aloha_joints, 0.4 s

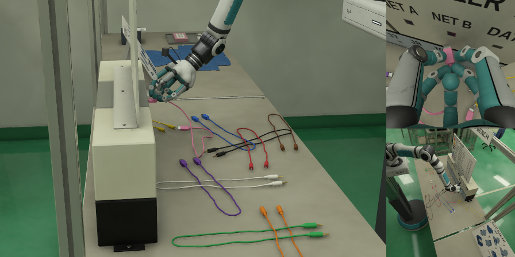R joints 36 73 83 104 38 -4, 693 -267 148, 72 22 -66, -34 -71 -61, 20, tips 0 -24 146, 23 -8 147, 7 5 143, 13 -17 93, -6 -2 140. Torso joints 970. Base. Camera 830 1535 716, -13 -93 -35, -99 14 0
[0.620, 1.267, 1.446, 1.819, 0.663, -0.068, 0.13, 0.000, -0.024, 0.146, 0.023, -0.008, 0.147, 0.007, 0.005, 0.143, 0.013, -0.017, 0.093, -0.006, -0.002, 0.140, 0.970, 0.000, 0.000, 0.000]

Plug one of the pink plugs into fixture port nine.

[0.621, 1.121, 1.550, 1.759, 0.657, 0.004, 0.11, 0.000, -0.024, 0.146, 0.023, -0.008, 0.147, -0.003, -0.002, 0.136, 0.013, -0.017, 0.094, 0.005, 0.004, 0.130, 0.970, 0.000, 0.000, 0.000]
